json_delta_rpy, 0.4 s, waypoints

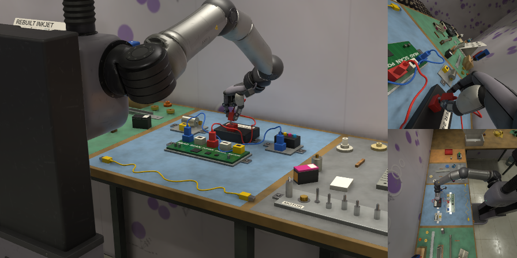R 582 -29 78, 4 18 -98, 7 98 18, 7, tips 12 25 105, 13 52 106, 6 38 53, -8 36 47. Base. Camera -834 -946 611, 76 57 -32, 59 -81 -3

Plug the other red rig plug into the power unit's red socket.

{"arm": {"position": {"x": -0.9, "y": -0.2, "z": 4.7}, "rotation": {"roll": 2.1, "pitch": -13.8, "yaw": -0.9}, "grip": 0.00, "thumb": {"thumb_x": 1.0, "thumb_y": 8.1, "thumb_z": -2.2}, "index": {"index_x": 1.1, "index_y": -7.4, "index_z": -2.3}, "middle": {"middle_x": -0.5, "middle_y": -0.9, "middle_z": 2.5}, "ring": {"ring_x": 0.0, "ring_y": -1.0, "ring_z": 2.2}}, "base": {"forward": -0.1, "left": 0.2, "turn_left": 0.0}}
